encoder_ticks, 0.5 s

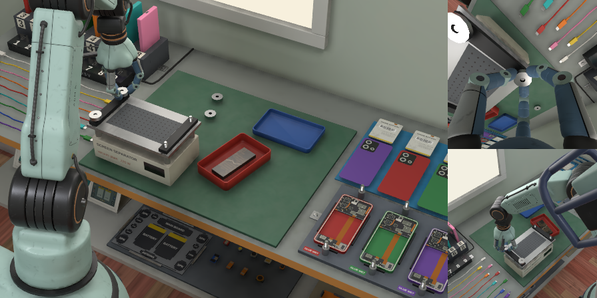R joints -24 16 104 -5 50 13, 413 190 139, 1 0 -100, 97 25 1, 21, tips 0 -18 145, 18 5 145, -14 12 146. Torso joints 236. Base. Camera -679 -787 1222, 63 40 -66, 52 -85 -2
1770,2235,3236,1988,2620,2196,21,0,-18,145,18,5,145,-14,12,146,236,0,0,2048

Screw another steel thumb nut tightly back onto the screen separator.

1770,2232,3237,1990,2620,2911,28,0,13,124,-25,-7,111,21,-16,110,236,0,0,2048
